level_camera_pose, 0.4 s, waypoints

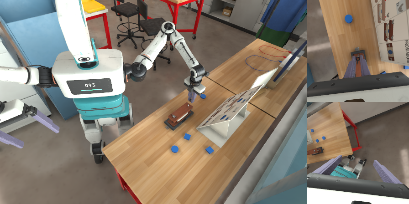R -400 554 304, 25 97 7, -91 26 -32, 128. L 290 818 747, 9 99 8, 64 0 -77, 16. Base. Camera 948, 3 75 66, 100 -4 0
R400639326525597507409526468128 L572705437509599508564500423016 B500500500

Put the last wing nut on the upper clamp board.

L571706436508599509573500431000
